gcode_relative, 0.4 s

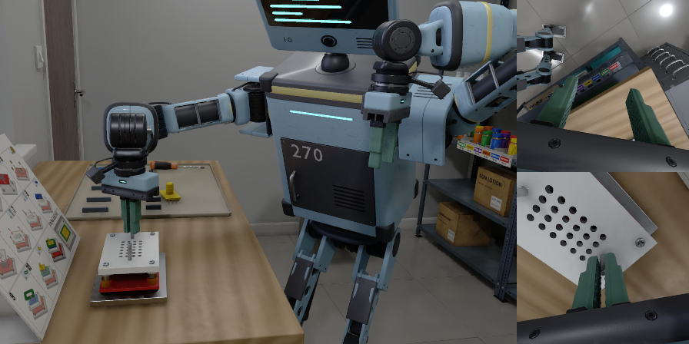R 575 -209 99, -1 0 -100, 21 -98 -1, 7. L 380 246 295, 1 0 -100, 100 -1 1, 56. Base. Camera 1220 533 491, -80 -53 -26, -56 83 5

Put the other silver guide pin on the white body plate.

T1 G91 G1 X0.0 Y0.0 Z0.0 A0.0 B-0.1 C0.0 S25.4
